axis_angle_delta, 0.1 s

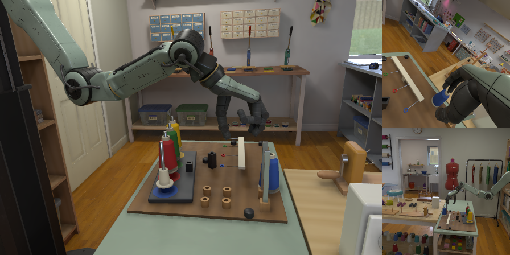R 755 3 1037, 6 4 -100, 87 48 8, 55, tips 20 19 149, 31 93 150, 8 93 150, -13 49 80. Camera 846 -699 1282, -30 90 -31, 95 30 -4

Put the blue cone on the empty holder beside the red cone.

position: 3.8 0.2 -1.1; rotation: 0.13 -0.24 0.96 2.6; gripper: 5.5; thumb: 0.0 0.0 0.0; index: 0.0 0.0 0.0; ring: 0.0 0.0 -0.1
